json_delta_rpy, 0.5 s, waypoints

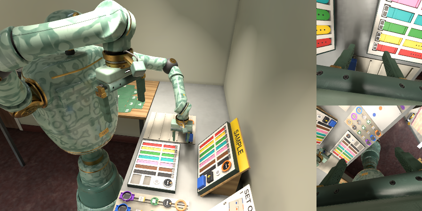R 463 -157 583, 3 0 -100, -10 -99 -1, 110. L 418 288 102, 0 0 -100, -92 -40 0, 63. Base. Camera 790 -491 885, -46 70 -55, 83 55 -1

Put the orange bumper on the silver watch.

{"right": {"position": {"x": 0.0, "y": -0.4, "z": 0.0}}, "left": {"position": {"x": -47.8, "y": 195.8, "z": -10.5}, "rotation": {"roll": 0.1, "pitch": 0.2, "yaw": 0.0}}}
